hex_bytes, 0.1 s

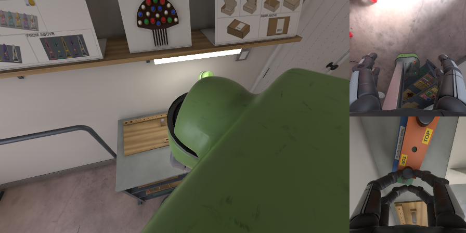R 188 711 658, 0 100 0, 17 0 -98, 20, tips 19 -17 147, 18 19 146, -18 6 142, -18 -6 142. L -299 607 -562, 1 100 0, -82 0 58, 126, tips 18 74 147, 18 -74 147, -18 -74 147, -18 74 147. Base. Head -60 52. Camera 1666, 0 78 62, 100 0 0

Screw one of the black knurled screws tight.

8087D08017FF7FEAEBF57800800800800800800800800800800800800800800800800800800000800800800800800800800800800800800800800800800800800
